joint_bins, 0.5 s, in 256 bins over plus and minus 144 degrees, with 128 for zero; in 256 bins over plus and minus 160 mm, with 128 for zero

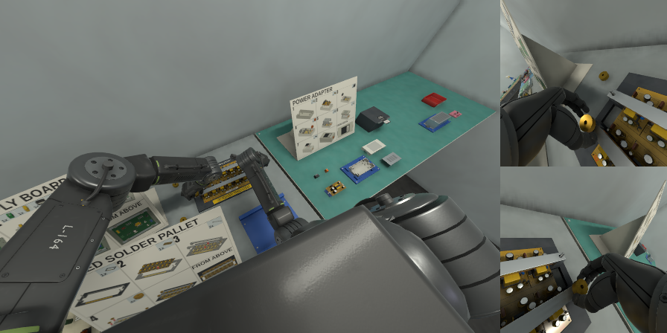R joints 10 -5 -3 89 -37 -81 60, 509 -242 848, 0 0 -100, 54 -84 0, 19, tips 12 24 104, 20 57 105, 5 56 105, -8 35 47, -18 34 43. L joints 79 -4 -133 67 79 -81 158, 494 62 849, 0 0 -100, -21 -98 0, 34, tips 12 -16 104, 20 -62 105, 5 -62 105, -8 -33 55, -17 -33 50. Torso joints 841. Base. Camera 120 -30 1499, 52 -23 -83, -40 -92 0

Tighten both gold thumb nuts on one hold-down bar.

125 133 125 132 138 133 118 82 126 119 130 129 135 129 128 134 129 128 128 128 128 128 128 128 128 128 129 128 128 127 19 129 117 126 127 134 127 128 134 127 128 128 126 128 128 127 127 128 128 128
